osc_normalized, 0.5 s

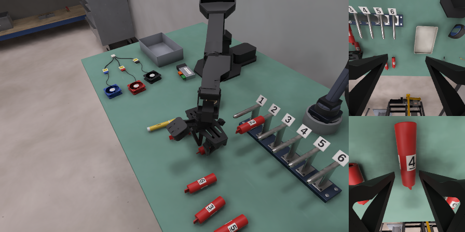R 379 -104 17, 10 0 -99, -1 100 0, 42. L 279 204 302, 1 2 -100, 2 100 2, 66. Camera 620 271 566, -29 -68 -68, -88 47 -9

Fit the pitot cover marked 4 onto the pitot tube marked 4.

[-0.018, 0.004, -0.006, 0.001, 0.002, 0.006, 0.29, 0.000, 0.000, 0.000, 0.000, 0.000, 0.000, -1.00]
